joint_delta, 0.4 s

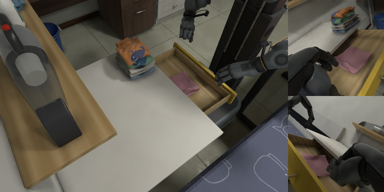R joints -51 53 -41 123 36 20 -25, 185 -145 767, 35 36 -86, 74 46 50, 0, tips 38 63 102, 25 42 64, 6 41 65, -13 38 59. L joints -44 63 -37 132 -11 -14 44, 226 163 800, -2 -24 -97, -86 49 -10, 75, tips 17 -1 124, 28 -92 125, 6 -92 124, -17 -92 121. Torso joints 718. Base. Camera 879 423 1496, -34 -47 -82, -81 58 0

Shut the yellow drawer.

R509393416327471745451500t499501500i500500500m500499501r500500500 L500501500501500499500501t500499500i500500500m500500500r500500500 B500500500
